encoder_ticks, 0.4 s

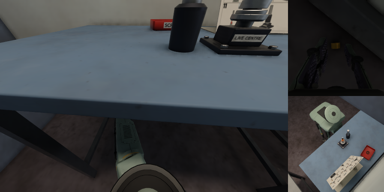R joints -31 73 106 50 113 58 111, 921 99 56, 27 20 -94, 61 -80 0, 34. Torso joints 126. Base. Camera 240 7 864, 75 7 -66, 9 -100 0
1699,2878,3255,2621,3336,2713,3309,34,126,0,0,2048

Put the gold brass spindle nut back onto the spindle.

1715,2865,3253,2583,3331,2701,3321,34,126,0,0,2048
